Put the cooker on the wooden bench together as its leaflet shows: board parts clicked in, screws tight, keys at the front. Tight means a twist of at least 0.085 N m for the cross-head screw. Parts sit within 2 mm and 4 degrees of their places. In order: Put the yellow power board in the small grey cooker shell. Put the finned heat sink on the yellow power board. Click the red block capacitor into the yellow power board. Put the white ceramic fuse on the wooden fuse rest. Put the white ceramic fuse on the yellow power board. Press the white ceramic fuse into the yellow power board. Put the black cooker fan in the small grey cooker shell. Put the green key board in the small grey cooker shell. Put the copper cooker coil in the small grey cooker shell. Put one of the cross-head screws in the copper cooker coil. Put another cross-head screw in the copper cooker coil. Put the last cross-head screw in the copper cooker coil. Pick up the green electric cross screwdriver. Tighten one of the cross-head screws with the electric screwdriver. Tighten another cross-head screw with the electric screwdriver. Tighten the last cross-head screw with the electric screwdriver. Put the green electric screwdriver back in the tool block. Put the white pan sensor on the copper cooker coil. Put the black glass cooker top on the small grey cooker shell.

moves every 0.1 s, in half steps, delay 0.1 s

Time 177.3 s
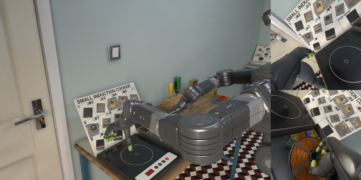C518 R552639506500600501402500517017t518524608i518568608m506545563r490543556l478542551e640579548 L486620440500600500570500429096t515512623i521394624m504394625r487393622l472396602e541560355

R503508500
R503508500
R503508500
R504496499t501508497i501492497
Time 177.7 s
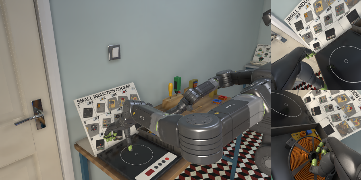C518 R552641506500600501401500517004t517533604i519560604m506545563r490543556l478542551e640580548 L486620440500600500570500429096t515512623i521394624m504394625r487393622l472396602e541560355

Ri500496501
R501492501t501504500i500497501
Rt501505499i501495500
Rt501507498i501493499
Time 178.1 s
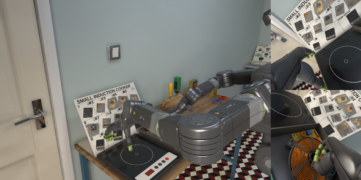C518 R552640506500600501401500517000t518540602i520552603m506545563r490543556l478542551e640580548 L486620440500600500570500429096t515512623i521394624m504394625r487393622l472396602e541560355

R503498500t501508497i501492498
Rt499497503i498503504m500500502r500500502l500499502
R503500500t499502503i499500503m500499511r500498510l501497509
R503502500t500503502
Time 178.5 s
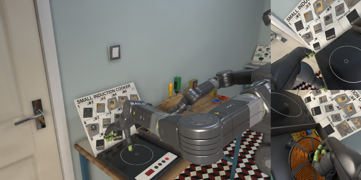C518 R552641506500600501401500517000t518540605i520551606m506545563r490543556l478542551e640580548 L486620440500600500570500429096t515512623i521394624m504394625r487393622l472396602e541560355

R503502500t500501499i500498499
R503502500t502507495i502492495m500500501r501500500l500501500
R503502500t502512492i503487492m500500497r500500497l501500497
R503502500t502514492i502487492l501500497
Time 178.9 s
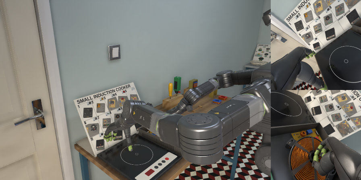C518 R552641506500600501401500517000t517541606i520552607m506543573r490541566l479539559e641580548 L486620440500600500570500429096t515512623i521394624m504394625r487393622l472396602e541560355

Rm500500497r500500497l501500497
Ri502488492m500500497r500500497
Rm500500497l500500498
Rm500500497r500500497l500500498
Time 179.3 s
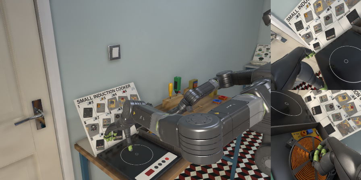C518 R552642506500600501401500517000t517541606i520551607m506544569r490540562l479539555e641581548 L486620440500600500570500429096t515512623i521394624m504394625r487393622l472396602e541560355

Rt502513492i502489492
Rt501503498i500499497m500500501r500500501l500500501
Rt499489500i498515500m500500505l500500504
Rt498479501i497519500m500500504r500500506l500499503
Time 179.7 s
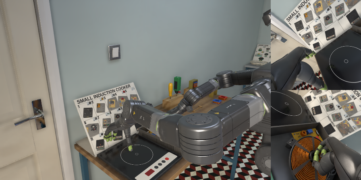C518 R552642506500600501401500517000t517540605i519554606m506543569r490540561l479539555e641581548 L486620440500600500570500429096t515512623i521394624m504394625r487393622l472396602e541560355

Rt499480502i497521501l501499503
Rt500487502m500500502r500500504l500500502
Rt501492501m500500504
Rt501496499m500500503
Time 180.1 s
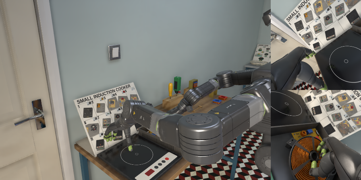C518 R552642506500600501401500517023t516521608i516574607m506543572r490540565l479538558e641581548 L486620440500600500570500429096t515512623i521394624m504394625r487393622l472396602e541560355

R501492499t500498499l500500501
R503470500
R503448500t499501500
R501440501
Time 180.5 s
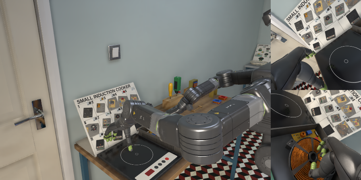C518 R552638506500600501401500517026t516518607i516575607m506543574r490540566l478539559e640580548 L486620440500600500570500429096t515512623i521394624m504394625r487393622l472396602e541560355

R501446499
R501468501
R503488500
hold
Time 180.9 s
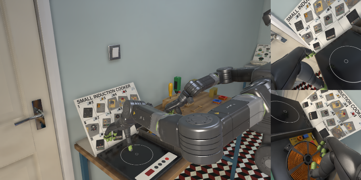C518 R552630506500600501401500517025t516519607i516575607m506543574r490540566l478539559e640575549 L486620440500600500570500429096t515512623i521394624m504394625r487393622l472396602e541560355

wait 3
R503496500
hold
hold
R503498500
hold
hold
R506484506
R510468515497502500500i500499500e509476511
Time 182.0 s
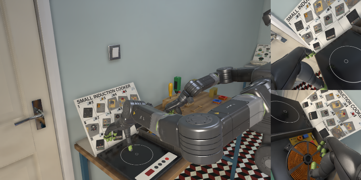C518 R552630506500600501401500517025t516519607i516575607m506543574r490540566l478539559e640575549 L486620440500600500570500429096t515512623i521394624m504394625r487393622l472396602e541560355

R525468543496508499500t500502500i500498500
R542488574493514496500t501500500i500499500
R554502594491516495500t500501500i500499500
R556506598491518495500t501504499i501496499m500500498r500500499l501501499
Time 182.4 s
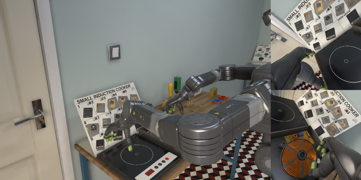C518 R557625514501600498403502522024t516520607i516574607m506543574r490540566l478539559e647572554 L486620440500600500570500429096t515512623i521394624m504394625r487393622l472396602e541560355

R556504598491518495500t500502499i500498500m500500501r499500500l501500500e571492530
R556506598491518495500t500502499i500497499m499500500e570490526
R554504599491518495500t500499501i500500501m500500501r500500501l500500501e567492520
R556504598491518495500t500500501i500499500e565494516
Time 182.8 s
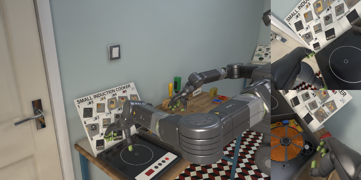C518 R569627537505599491407508535020t516522606i517571607m506543574r490540566l479539559e665571562 L486620440500600500570500429096t515512623i521394624m504394625r487393622l472396602e541560355

R556506601490518496500t501505499i501495499m500500498r500500498l500501499e562494513
R556506598490518496500t500503500i500497501m500500501r500500499l501500500
R554504599491518495500t500502499i500499500m500500501l501500500
R556506598491518495500t500498501i500500501m500500501r500500501l500500501
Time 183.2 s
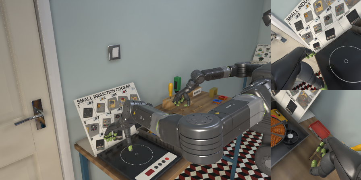C518 R579628557507598483413514546015t517525606i517567607m506543574r490540565l479539559e677570564 L486620440500600500570500429096t515512623i521394624m504394625r487393622l472396602e541560355

R557508599491518495500t500501500
R557506599491518495500t501503499i501495498m500500499r500500499l500500499
R557504599491518495500t500503500i500497500m500501500r500500501l500499500e527492501
R556506598491518495500t500502500i500498500m500501500r500501500l501500500e520492500
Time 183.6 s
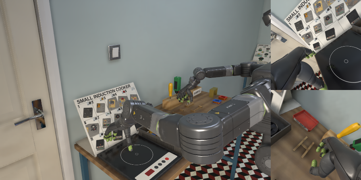C518 R589630575508597477419520555014t517526606i518567607m506543574r490540566l479539560e683570564 L486620440500600500570500429096t515512623i521394624m504394625r487393622l472396602e541560355

R556506598493518496500t500499501i500501501m500500501r500500501l500500501e511496500
R556508595491518495500t500501500i500499500
R554506597491518495500t501503499i501496499m500500499r500500499l500500499
R554506599493518496500t500503500i500497500m500500499r500500499l501500500
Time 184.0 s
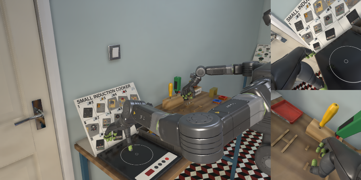C518 R600631595508595470427527563012t517527606i518565608m506544574r490540566l479539560e686569564 L486620440500600500570500429096t515512623i521394624m504394625r487393622l472396602e541560355

R554508597493518496500i500499500m500501500
R553512592494516494500t500504499i500496499m500500499r500500499l500500499
R539526566496512496500t500502500i500499500m500500501r500500501l499500500
R522542535t500502499i500497499r499500500l500500499
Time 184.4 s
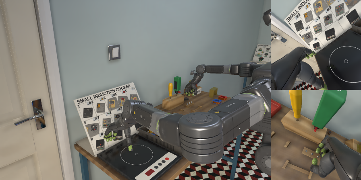C518 R611634617507592463437533570006t517531606i518561607m506544573r490540565l479539559e677571564 L486620440500600500570500429096t515512623i521394624m504394625r487393622l472396602e541560355

R507538510t500499501i500501501r500500501l500500501
Ri500501501
Rt500500501
R503498500
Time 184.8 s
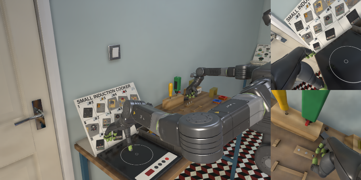C518 R612640619507592462439534571006t517531606i518562608m506544574r490540566l478539560e675574563 L486620440500600500570500429096t515512623i521394624m504394625r487393622l472396602e541560355

hold
R501510501
R501526501500502500500
R501536501
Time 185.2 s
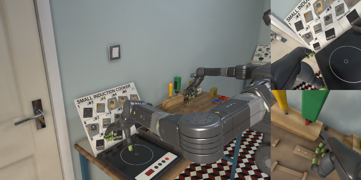C518 R612641620507592462439534571005t517532607i518562608m506544574r490540566l478539560e674575562 L486620440500600500570500429096t515512623i521394624m504394625r487393622l472396602e541560355

R503536500
R503524500
hold
hold
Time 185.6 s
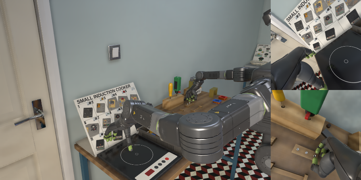C518 R613648620507592462439534572005t517532607i518562608m506544574r490540566l478539560e671578561 L486620440500600500570500429096t515512623i521394624m504394625r487393622l472396602e541560355

R501498499
Rt500501500i500499500
Rt500505500i500495500
R501498499
Ri500495500
Ri501495500
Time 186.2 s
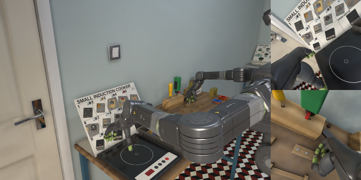C518 R612648620507592462439534572000t517536607i518558608m506544574r490540566l478539560e671578561 L486620440500600500570500429096t515512623i521394624m504394625r487393622l472396602e541560355

Rt500496500i500497500
Rt501499498i501498498m500500499r500500499l501500499
Rt501501498m500500497r500500497l501500497
Rt501504498i501497498
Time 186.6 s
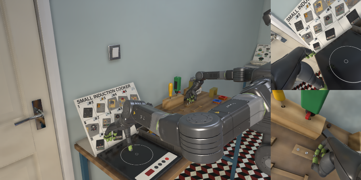C518 R612648620507592462439534572000t518535606i519555607m506544574r490540566l479539559e671578561 L486620440500600500570500429096t515512623i521394624m504394625r487393622l472396602e541560355

Rt500502500i500498500m500500497r500500497l500500497
Rm500500497r500500497
Rm500500497r500501498l500501498
Rt500503499i500498499r500501498
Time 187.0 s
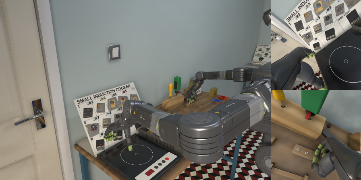C518 R612648620507592462439534572000t518535606i519554608m506544570r490540562l479539556e671578561 L486620440500600500570500429096t515512623i521394624m504394625r487393622l472396602e541560355

hold
hold
R501486499
R501474499
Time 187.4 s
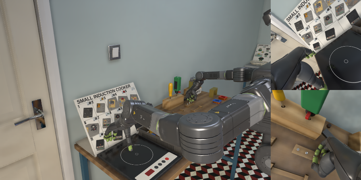C518 R612648620507592462439534572000t518535606i519554608m506544568r490541561l479540555e671578561 L486620440500600500570500429096t515512623i521394624m504394625r487393622l472396602e541560355

R503464500
R503466500e510478510
R503478500
hold
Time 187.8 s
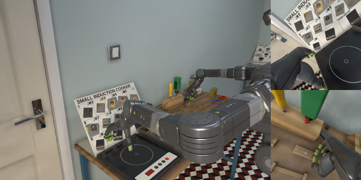C518 R612642620507592462439534572000t518535606i519554608m506544568r490541561l479540555e674575563 L486620440500600500570500429096t515512623i521394624m504394625r487393622l472396602e541560355

hold
hold
R501474499
R498452493500498500500
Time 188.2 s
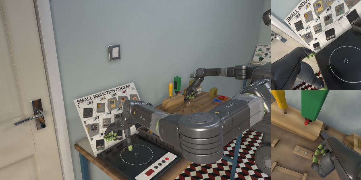C518 R612641620507592462439534572000t518535606i519554608m506544568r490541561l479540555e674574563 L486620440500600500570500429096t515512623i521394624m504394625r487393622l472396602e541560355

R484448465500492500500
R466464431500486500500
R456482410500484500500
R453492405500482500500
